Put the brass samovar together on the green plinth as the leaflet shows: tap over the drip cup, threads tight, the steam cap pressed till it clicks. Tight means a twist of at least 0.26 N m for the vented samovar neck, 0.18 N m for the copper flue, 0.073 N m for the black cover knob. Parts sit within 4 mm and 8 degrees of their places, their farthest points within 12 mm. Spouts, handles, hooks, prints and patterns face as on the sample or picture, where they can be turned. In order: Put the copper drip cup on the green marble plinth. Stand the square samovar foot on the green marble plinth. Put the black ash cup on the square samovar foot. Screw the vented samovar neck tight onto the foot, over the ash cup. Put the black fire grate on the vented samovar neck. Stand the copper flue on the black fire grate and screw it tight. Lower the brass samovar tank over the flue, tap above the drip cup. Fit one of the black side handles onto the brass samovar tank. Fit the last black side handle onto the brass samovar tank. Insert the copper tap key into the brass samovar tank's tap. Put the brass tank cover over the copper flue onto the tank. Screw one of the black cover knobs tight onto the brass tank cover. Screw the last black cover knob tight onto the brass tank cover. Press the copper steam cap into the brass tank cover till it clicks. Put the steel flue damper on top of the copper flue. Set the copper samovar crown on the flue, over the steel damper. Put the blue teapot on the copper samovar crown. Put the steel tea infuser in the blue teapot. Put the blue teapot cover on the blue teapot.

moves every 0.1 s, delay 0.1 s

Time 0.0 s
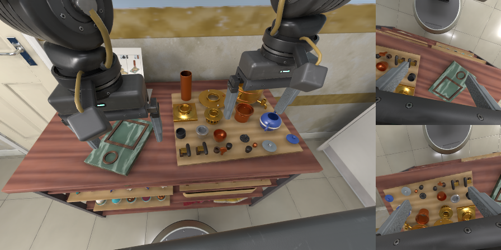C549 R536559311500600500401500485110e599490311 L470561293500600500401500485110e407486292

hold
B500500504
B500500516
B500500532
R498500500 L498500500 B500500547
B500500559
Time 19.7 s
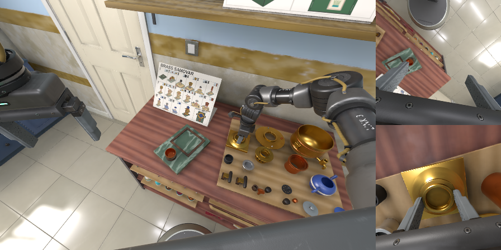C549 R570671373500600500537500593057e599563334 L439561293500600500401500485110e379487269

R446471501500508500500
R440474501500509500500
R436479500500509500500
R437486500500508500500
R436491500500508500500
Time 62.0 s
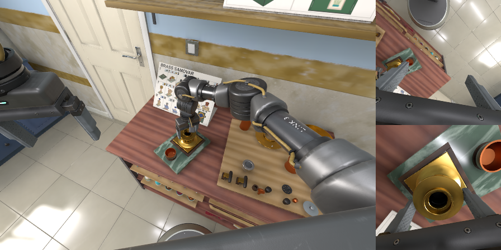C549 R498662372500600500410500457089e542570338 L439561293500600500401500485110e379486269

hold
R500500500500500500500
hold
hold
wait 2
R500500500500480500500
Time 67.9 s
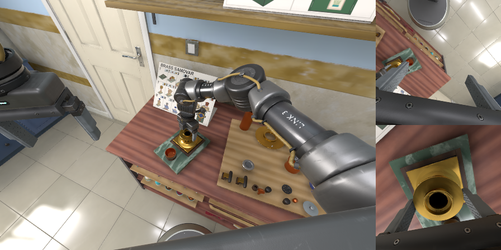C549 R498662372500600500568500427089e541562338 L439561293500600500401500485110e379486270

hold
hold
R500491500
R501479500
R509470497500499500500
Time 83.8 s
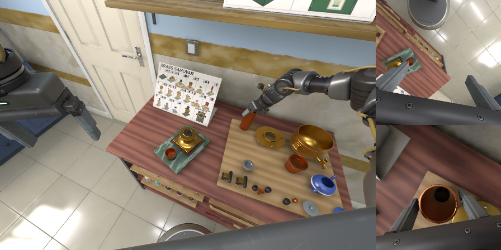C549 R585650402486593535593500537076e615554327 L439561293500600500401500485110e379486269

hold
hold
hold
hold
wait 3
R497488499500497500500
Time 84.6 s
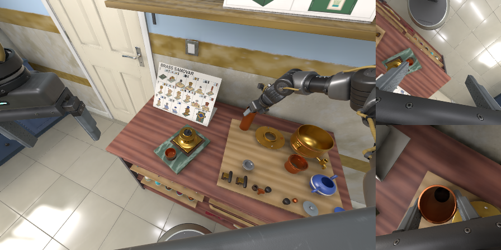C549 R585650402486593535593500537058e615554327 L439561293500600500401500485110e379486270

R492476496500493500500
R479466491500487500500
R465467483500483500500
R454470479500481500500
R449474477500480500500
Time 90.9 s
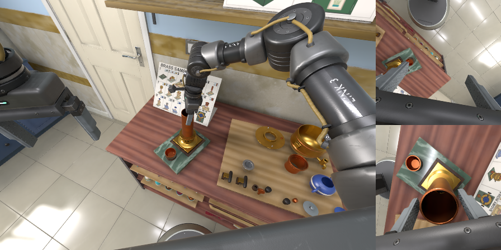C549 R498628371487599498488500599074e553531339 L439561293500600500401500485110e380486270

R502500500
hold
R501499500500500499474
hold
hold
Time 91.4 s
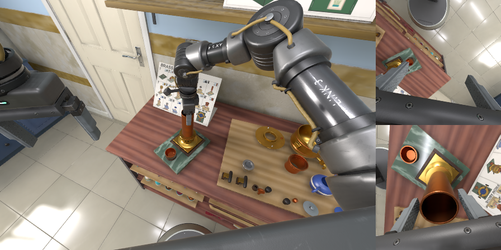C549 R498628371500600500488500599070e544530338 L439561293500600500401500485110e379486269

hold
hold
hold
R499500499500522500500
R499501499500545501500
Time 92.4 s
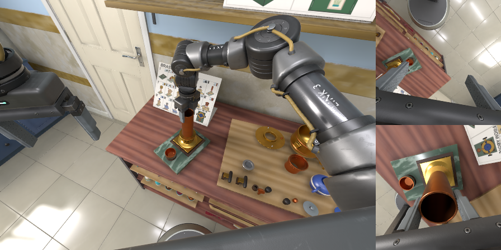C549 R498628371500600500576500565058e546536339 L439561293500600500401500485110e379486269

R499501500501562501500
R499501500501562500500e501500500
R499501500501562500500
R499501500501563500500e500499500
R500501500501563500500e500499500
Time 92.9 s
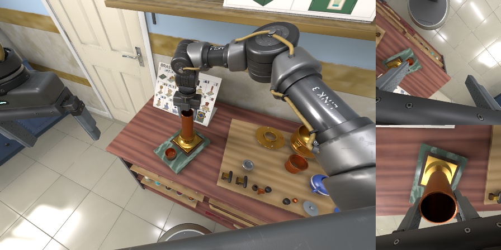C549 R498628371500600500595500469058e547539340 L439561293500600500401500485110e379486269

R500501500500562500500e500499500
R500501500501562500500e500501500
R500501500500562500500e501500500
R500501500500563500500e500501500
R500501500500563500500e499500500
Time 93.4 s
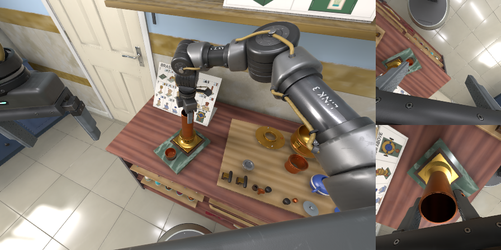C549 R498628372499600500522500402058e547539340 L439561293500600500401500485110e379486269

R500501500500562500500e500500500
R500501500500562500500e500501500
R501501500500563500500e500500500
R501501500500563500500
R501501499500559500500e500500500
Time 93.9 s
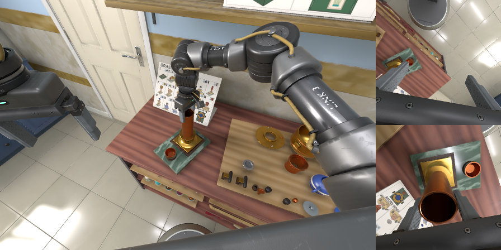C549 R498628372500600500435500424058e547539340 L439561293500600500401500485110e379486269

R500501499500543500500
R500501499500524500500
R500501499500512500500
R500501499500508500500
R500501499500508500500
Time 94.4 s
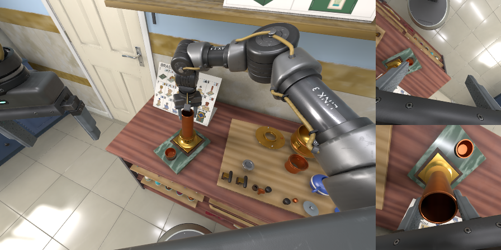C549 R498628372500600501402500478058e547540340 L439560293500600500401500485110e379486269

R500501499500508500500
R500501499500507500500
R500501499500506500512
hold
hold
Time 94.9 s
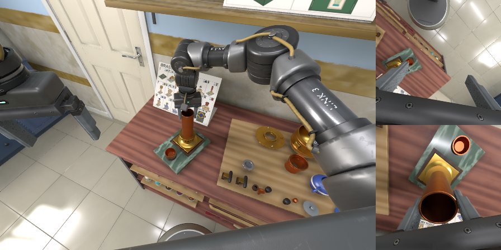C549 R498628372500600500401500489059e547541340 L439560293500600500401500485110e379486269

hold
R500499500500496500500
R500499500500478500500
R500499500500457500500
R500500500500442500500e498486498
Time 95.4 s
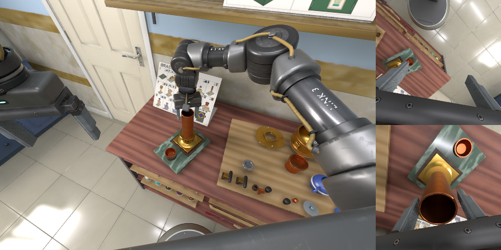C549 R498628371500600500404500473070e547540340 L439560293500600500401500485110e379486269

R500499500500439500500
R500499500500439500500
R500499500500439500500e494484496
R500500499500438500500
R500500500500438499500
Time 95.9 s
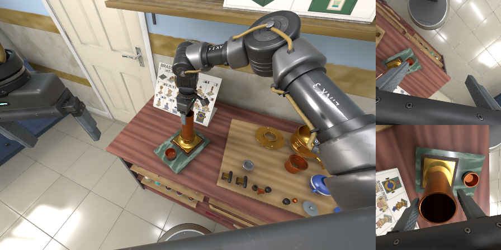C549 R498629372500600500470500405070e545534339 L439561293500600500401500485110e379487270

R500500500500438500500e497494498
R500500500500438500500e500498499
R501500500500438500500e504502501
R501500500501439500500e501502501
R500500500501439500500e500499500
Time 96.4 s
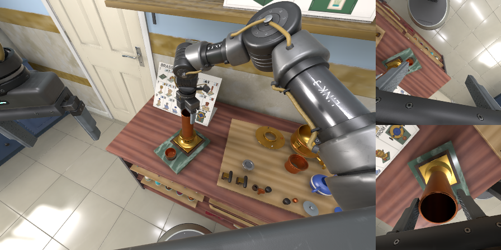C549 R498628372500600500566500425070e544531338 L439561293500600500401500485110e379487269

R500500499500438500500e500500500
R500499499500438499500e499500500
R500499500500439499500e500501500
R500500500500439500500
R500500500500438500500e501500500
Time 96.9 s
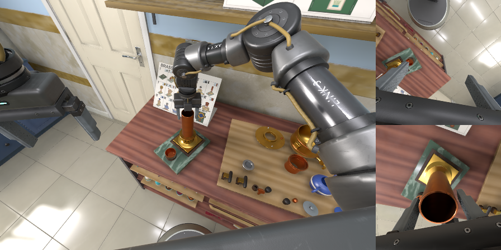C549 R498628372500600500599500516070e544531338 L439561293500600500401500485110e379486270

R500500500500438500500e501500500
R500500500500439500500e501500500
R500500500500439500500e499500500
R500500500500438500500e501500500
R500500500500438500500e501500500
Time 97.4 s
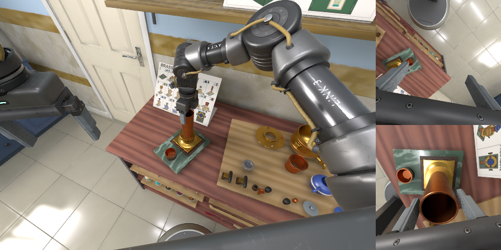C549 R498628371500600500538500592070e544531338 L439561293500600500401500485110e379486269

R501500500500438500500e500500500
R500499500500439500500e501499500
R500500500500438500500e500500500
R500500500500438500500e498497499
R500500500500441499500
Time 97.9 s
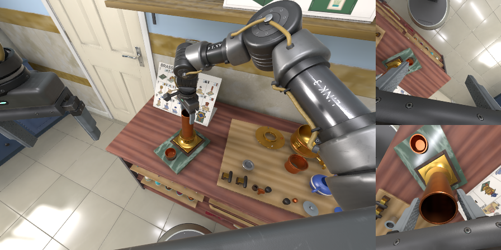C549 R498628372499600500450499587070e544531338 L439561293500600500401500485110e379486269

R500499500501454500500
R500500499500470500500
R500500499500486500500
hold
hold
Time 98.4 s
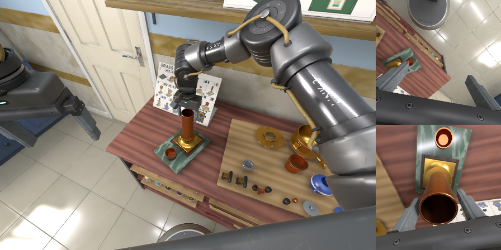C549 R498628371500600500407500537070e542528337 L439561293500600500401500485110e379486270

R500500500500500500478
hold
hold
hold
R500500500
hold
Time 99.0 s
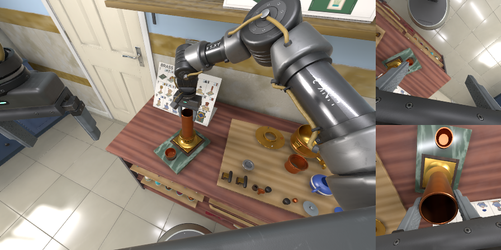C549 R498628371500600500407500536058e542527336 L439561293500600500401500485110e379486269

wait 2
R500500500500522500500
R500500500500544500500
R500500501500558500500
R500500501500560500500
R500500501500560500500
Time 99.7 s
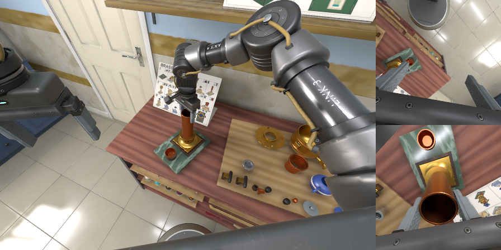C549 R498628371500600500440500580058e543530337 L439561293500600500401500485110e379486269

R500500500500560500500
R500500501500560500500
R500500501500560500500
R500500501500560500500
R500500500500559500500e503506501
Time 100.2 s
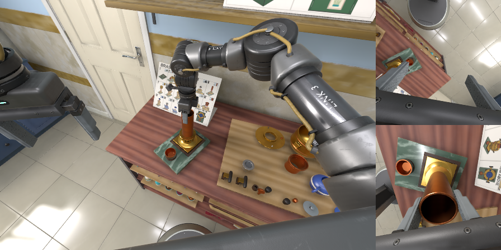C549 R498628372500600500534500594058e545538339 L439561293500600500401500485110e379486269

R500500501500560500500e501500500
R500500500500560500500e501499500
R501500500500560500500e500499500
R501500500500560500500e501499500
R501500500500561500500
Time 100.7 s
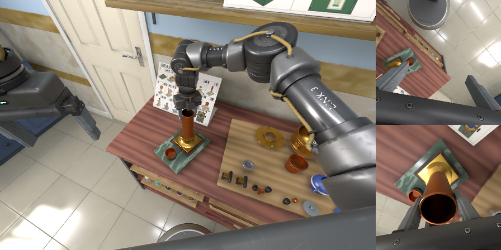C549 R498628372500600500597500524058e546539340 L439561293500600500401500485110e379486269

R501500500500560500500e501500500
R501500500501560500500e500498500
R501500500501560500500e500498500
R501500500500560500500e500499500
R501500500500560500500
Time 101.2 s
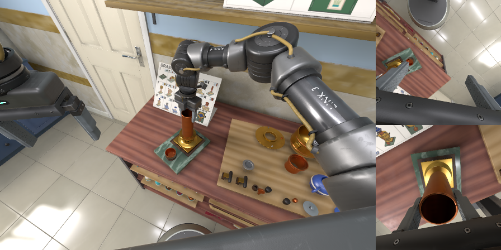C549 R498629372500600500573500431058e547539340 L439561293500600500401500485110e379486269

R501500499500560499500e500500500
R501500500500560499500e500500500
R501500499500560499500e500498500
R500500499500560499500e500500500
R500500499500560499500e497497499
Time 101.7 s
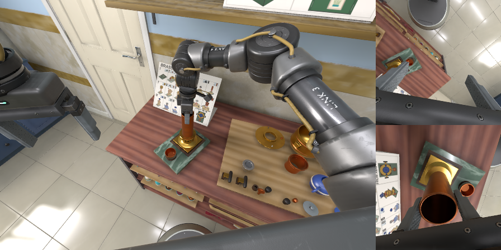C549 R498629372499600500483500402058e547540340 L439561293500600500401500485110e379487270

R500500499500560499500
R500500499500560499500e499501500
R500500499500558499500e499502500
R500500499500546499500
R500500499500533499500
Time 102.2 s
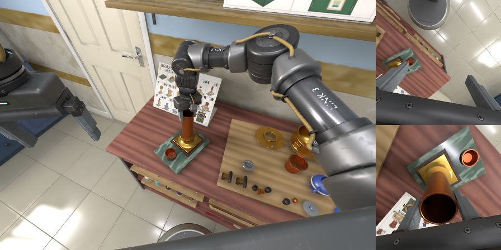C549 R498629371500600500409500459058e547540340 L439561293500600500401500485110e379486270

R500500500500521499500
R500500500500512500511
R500500500500505500500
hold
hold
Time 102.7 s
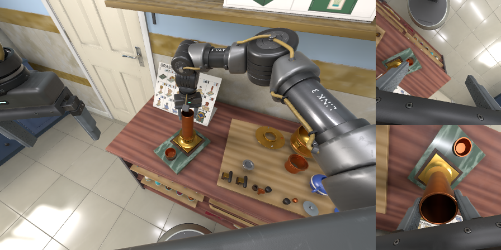C549 R498629372500600500401500484067e548542340 L439561293500600500401500485110e379486269

R501500499500496500500
R501500500500478500500
R500500500500456500500e495488498
R499499500500442500500
R500499500500439499500
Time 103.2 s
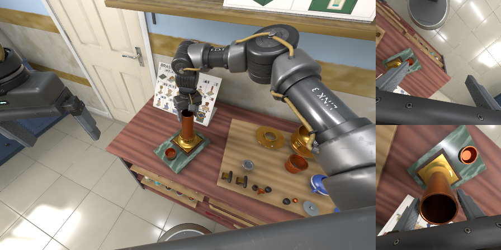C549 R498629372500600500414500450069e547540340 L439561293500600500401500485110e379486269

R500500500500439500500
R500500501500438500500e493484496
R500500501500439500500
R500499500500438500500
R500499499500439500500e497496499
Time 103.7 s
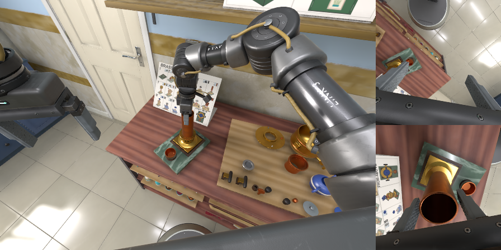C549 R498629372500600500497500400069e544533338 L439561293500600500401500485110e379486269

R500499500500438500500
R501501500500439500500e502503501
R501500500500438500500e501503501
R501500500500438500500
R500499500500438500500e498497499
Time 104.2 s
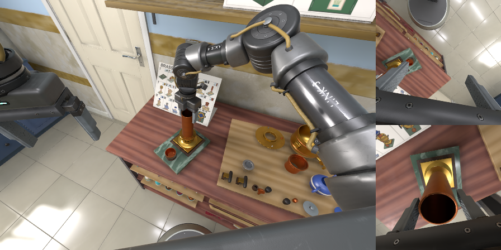C549 R498629372500600500577500436069e544532338 L439561293500600500401500485110e379486270

R500500499500438500500e499500500
R500500499500439500500e500500500
R500500500500439500500e500500500
R500500500500439500500e500500500
R500500500500438500500e501500500
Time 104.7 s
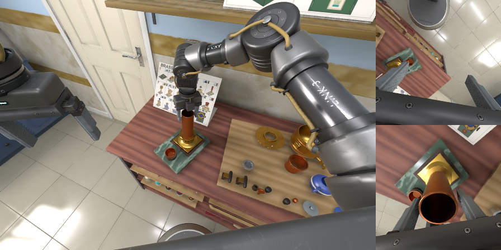C549 R498629372500600500591500541069e544531338 L439561293500600500401500485110e379486269

R500500500500438500500e500500500
R500500500500438500500e500500500
R500500500500439500500e500500500
R500500500500439500500e500500500
R500500500500438500500e499500500
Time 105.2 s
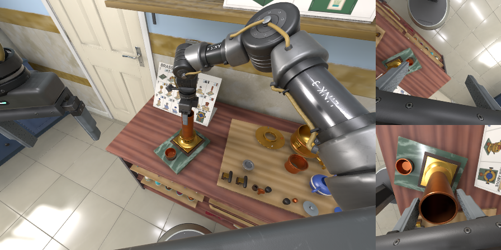C549 R498629372500600500513500599069e544531338 L439561293500600500401500485110e379486269

R500499500500438500500e500500500
R500499500500438500500
R501500500500439500500
R500500500500441500500
R500500500499454500500
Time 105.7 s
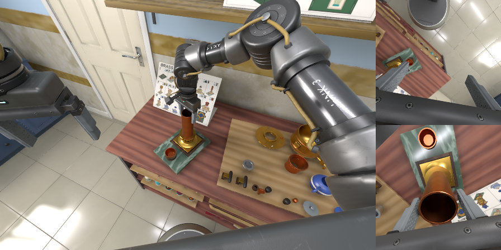C549 R498629372500600500429500571069e543529337 L439561293500600500401500485110e379486269

R500499499500470500500
R500499500500486500500
hold
hold
R501500500500500500478
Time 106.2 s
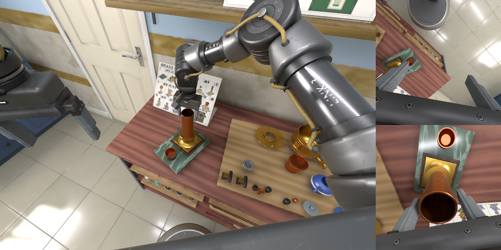C549 R498628372500600500405500530069e541526336 L439561293500600500401500485110e379486269

hold
hold
R500500500
hold
hold
R500500500500522500500
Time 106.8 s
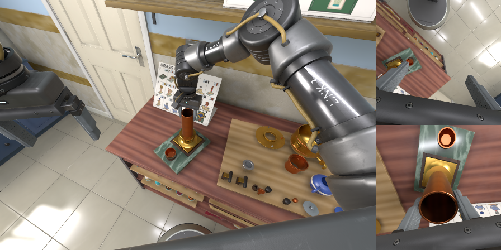C549 R498629372500600500405500530059e541526336 L439561293500600500401500485110e379486269

R500500500500544500500
R500500500500558500500
R500500500500559500500
R500500500500559500500
R500500499500559500500
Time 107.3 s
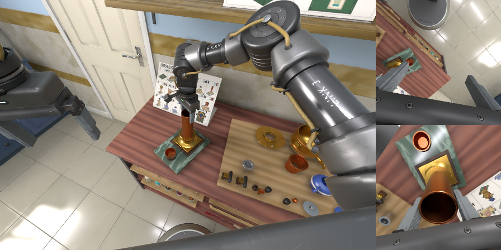C549 R498629372500600500450500587059e543531337 L439560293500600500401500485110e379486269

R500500499500559500500
R500500500500559500500
R500500500500559500500
R500500499500559500500
R500500499500559500500e501506501
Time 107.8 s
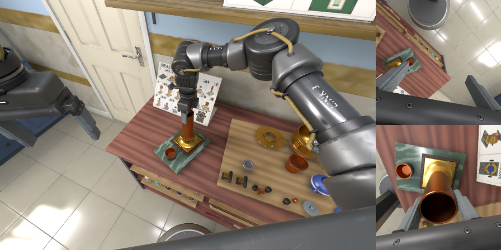C549 R498629372500600500544500590059e546537339 L439560293500600500401500485110e379486269

R500500500500559500500
R500500499500558500500e499500500
R500500499500559500500e499499500
R500500500500560500500
R500500500500560500500e499501500
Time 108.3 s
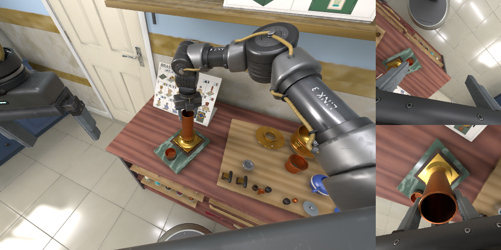C549 R498629372500600500599500514059e547540340 L439561293500600500401500485110e379486269

R500500500500560500500e497497499
R500500500500559500500
R500500500500559500500e499500500
R500500500500558500500e498500500
R500500500500559500500e499500500
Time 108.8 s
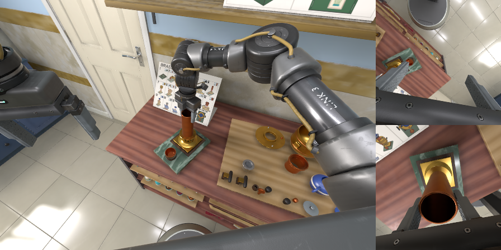C549 R498629372500600500567500426059e547540340 L439560293500600500401500485110e379487269

R500500500500559500500e499501500
R500500500500559500500e499501500
R500500500500557500500e500500500
R500500500500547500500
R500500500500535500500e500501500
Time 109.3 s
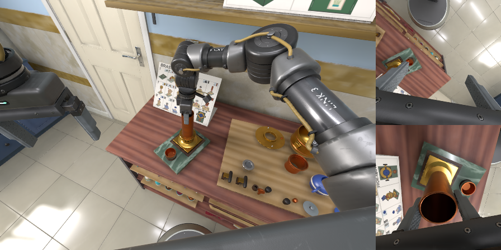C549 R498629372500600500478500402059e547540340 L439561293500600500401500485110e379486269

R500500500500520500500
R500500499500511500511
R500500499500505500500e498496499
Re498496499
hold
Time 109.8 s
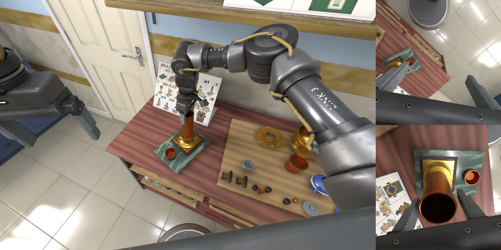C549 R498629372500600500453500412070e547540340 L439560293500600500401500485110e379486269

R500500500500496500500
R500500500500478500500
R500500500500457500500
R500500500500444500500
R500500500500440500500
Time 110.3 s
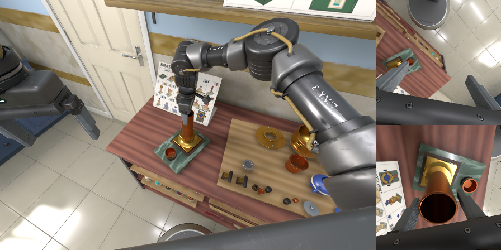C549 R498629372500600500486500401070e546538339 L439560293500600500401500485110e379486269

R500500500500439500500e493483496
R501499500500439500500
R501499500500439500500e496491498
R500500499500442500500
R500500499500454500500e501503501
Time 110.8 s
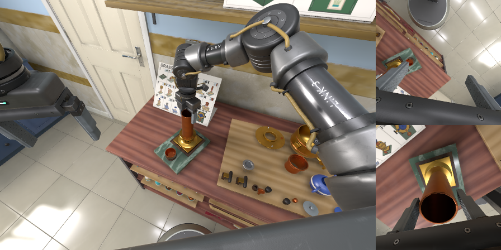C549 R498629372500600500569500428070e544532338 L439561293500600500401500485110e379486270

R500500500500470500500
R501500500500486500500
R500500500500495500500
hold
R500500500500500500478
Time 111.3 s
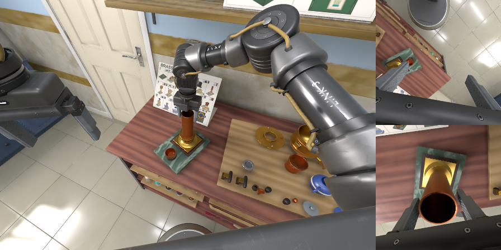C549 R498629372500600500594500467070e544532338 L439561293500600500401500485110e379486269

hold
hold
hold
hold
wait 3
R500500500500511500500
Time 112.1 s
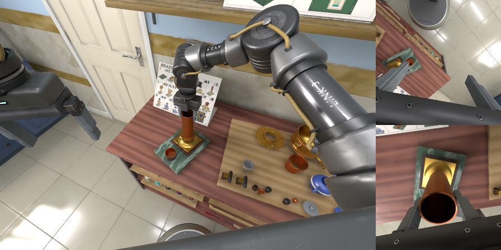C549 R498629372500600500594500467058e544532338 L439561293500600500401500485110e379486269

R500500500500522500500
R500500500500529500500
R500500500500529500500
R500500500500529500500
R500500500500529500500
